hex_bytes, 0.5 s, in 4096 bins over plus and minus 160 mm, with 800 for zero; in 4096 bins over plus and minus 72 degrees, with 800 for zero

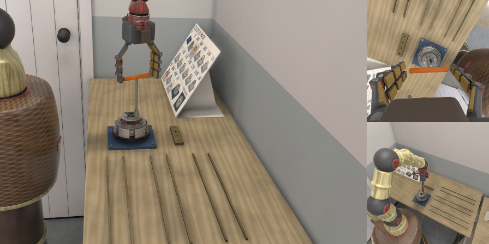R -119 492 1317, -1 100 0, -81 -1 -59, 113. Base. Camera 1544, 3 44 90, 100 -6 0

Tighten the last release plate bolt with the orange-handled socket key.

94E72B7FF8068077EE253800800800
